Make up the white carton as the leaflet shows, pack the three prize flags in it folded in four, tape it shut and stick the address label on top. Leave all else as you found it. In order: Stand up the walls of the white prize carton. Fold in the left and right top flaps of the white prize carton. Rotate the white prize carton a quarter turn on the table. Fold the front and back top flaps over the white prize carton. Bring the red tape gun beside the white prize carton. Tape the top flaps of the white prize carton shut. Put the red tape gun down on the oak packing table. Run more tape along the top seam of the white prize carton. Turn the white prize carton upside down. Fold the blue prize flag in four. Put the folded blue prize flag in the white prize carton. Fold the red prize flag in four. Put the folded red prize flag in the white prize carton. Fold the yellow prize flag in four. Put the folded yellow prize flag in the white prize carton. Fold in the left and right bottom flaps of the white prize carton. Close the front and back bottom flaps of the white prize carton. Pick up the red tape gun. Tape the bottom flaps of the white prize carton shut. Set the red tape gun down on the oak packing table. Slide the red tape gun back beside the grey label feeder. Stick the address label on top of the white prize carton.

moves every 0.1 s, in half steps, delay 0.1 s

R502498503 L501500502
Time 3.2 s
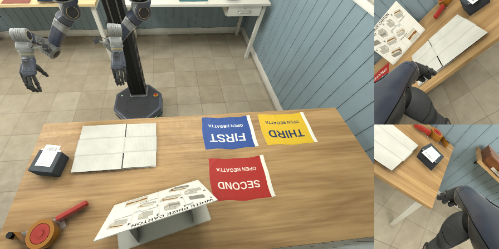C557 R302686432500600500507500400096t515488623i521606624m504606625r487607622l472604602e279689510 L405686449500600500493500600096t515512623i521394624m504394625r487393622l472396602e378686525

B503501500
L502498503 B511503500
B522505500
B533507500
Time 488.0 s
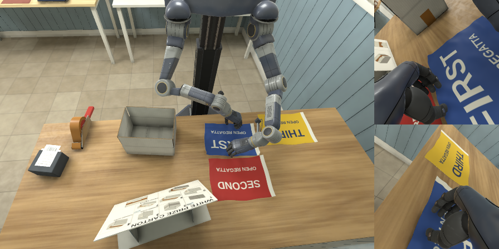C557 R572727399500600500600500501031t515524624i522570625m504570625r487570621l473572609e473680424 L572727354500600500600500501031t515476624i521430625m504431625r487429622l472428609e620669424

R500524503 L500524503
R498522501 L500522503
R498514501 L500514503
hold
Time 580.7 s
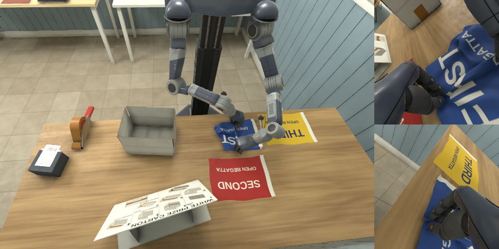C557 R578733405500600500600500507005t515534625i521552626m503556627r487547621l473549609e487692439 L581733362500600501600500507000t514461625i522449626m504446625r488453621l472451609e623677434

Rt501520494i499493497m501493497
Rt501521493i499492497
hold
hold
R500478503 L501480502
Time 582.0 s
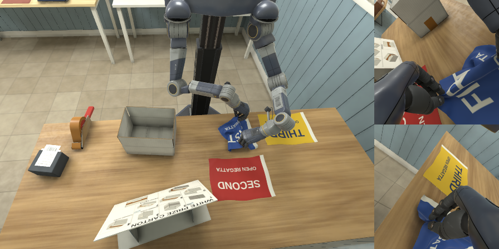C557 R580713406500600500600500506002t516537625i521552626m504557627r487547621l473549609e489688433 L583714362500600499600500507000t514460625i522448626m504447625r488453621l473451609e628674433

R509448506 L509446506e517478489
R509448506 L511446504
R509448506 L511448504
R509448506 L510448503
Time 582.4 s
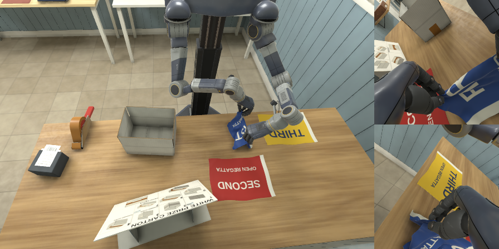C557 R583702406500600500600500507002t515537625i521552626m504557627r487547621l473549609e493684427 L585702363500600499600500507000t514460625i522448626m504447625r488453621l473451609e631670432

R509448506 L510448503
R509448506 L511448504
R508452507 L508450504
R505470506 L504468502
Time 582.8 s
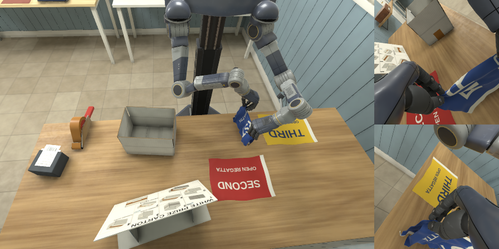C557 R585690407500600500600500506002t515537625i521552626m504557627r487547621l473549609e497679421 L588691363500600500600500507000t514460625i522448626m504447625r488453621l473451609e633666430

R500490503 L500490503
R498498501
hold
hold
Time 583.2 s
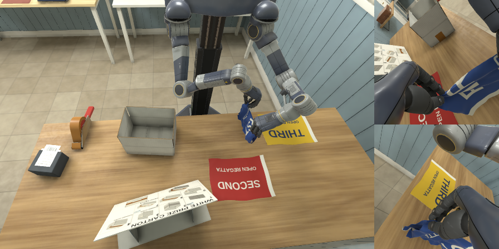C557 R586686407500600500600500507002t515538625i521552626m504558627r487547621l473549609e498677419 L589687363500600500600500507000t514460625i522448626m504447625r488453621l473451609e634664429

hold
hold
hold
hold
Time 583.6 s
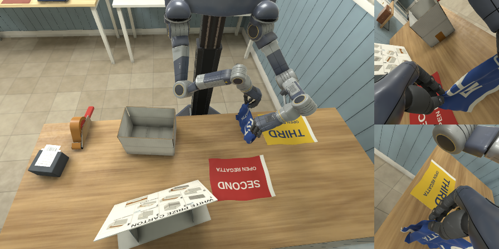C557 R586686407500600500600500507002t515538625i521552626m504558627r487547621l473549609e498677419 L589687363500600500600500507000t514460625i522448626m504447625r488453621l473451609e634664429

hold
hold
hold
hold
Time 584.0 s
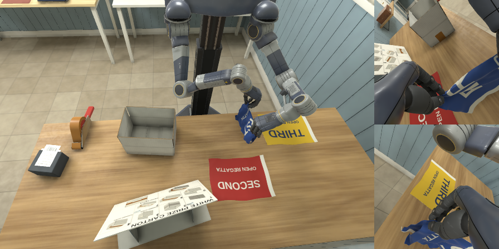C557 R586686407500600500600500507002t515538625i521552626m504558627r487547621l473549609e498677419 L589687363500600500600500507000t514460625i522448626m504447625r488453621l473451609e634664429

hold
hold
hold
hold
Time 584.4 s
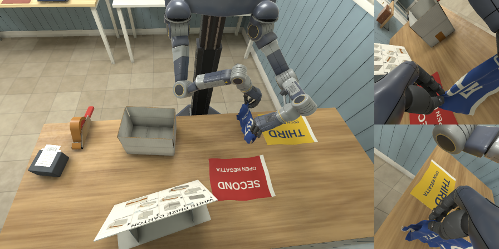C557 R586686407500600500600500507002t515538625i521552626m504558627r487547621l473549609e498677419 L589687363500600500600500507000t514460625i522448626m504447625r488453621l473451609e634664429

hold
hold
hold
hold
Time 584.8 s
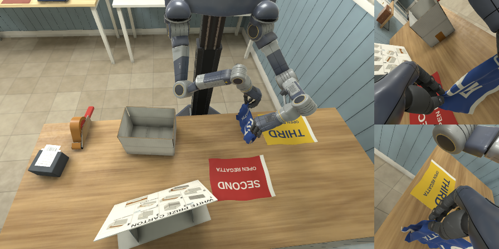C557 R586686407500600500600500507002t515538625i521552626m504558627r487547621l473549609e498677419 L589687363500600500600500507000t514460625i522448626m504447625r488453621l473451609e634664429

hold
hold
hold
hold
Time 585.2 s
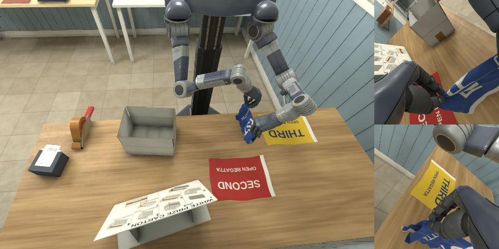C557 R586686407500600500600500507002t515538625i521552626m504558627r487547621l473549609e498677419 L589687363500600500600500507000t514460625i522448626m504447625r488453621l473451609e634664429

hold
hold
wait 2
R497522502 L498522501
R497546502e485516514 L497546502
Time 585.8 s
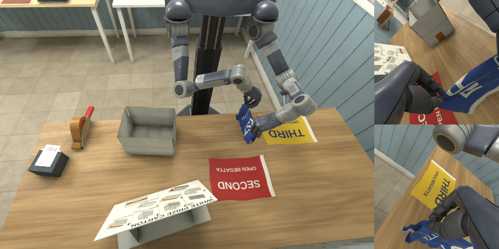C557 R586687407500600500600500507002t515538625i521552626m504558627r487547621l473549609e498677419 L589687363500600499600500507000t514460625i522448626m504447625r488453621l473451609e634664429

R490552503 L491552502
R480548500500500500500 L482548499
R471544502 L470544500
R463540501 L463540501e486510498
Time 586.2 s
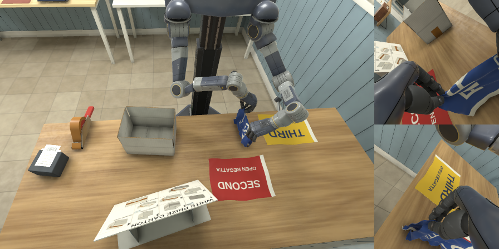C557 R584699407500600500600500507002t515538625i521552626m504558627r487547621l473549609e494682424 L586699363500600500600500507000t514460625i522448626m504447625r488453621l473451609e632669432

R460538500 L460536500
R460538500 L462536499
R462538499 L462538499
R462538499 L460538498
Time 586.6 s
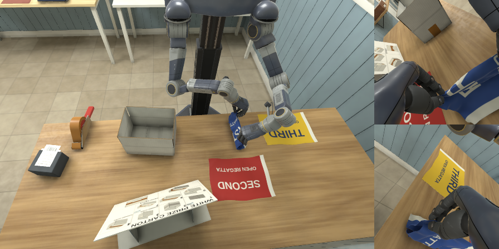C557 R574708406500600500600500507002t515538625i521552626m504558627r487547621l473549609e486689434 L577709363500600500600500507000t514460625i522448626m504447625r488453621l473451609e627673432

R460538500 L462538499
R460538500 L462536499
R462538499 L462536499
R462538499 L462538499
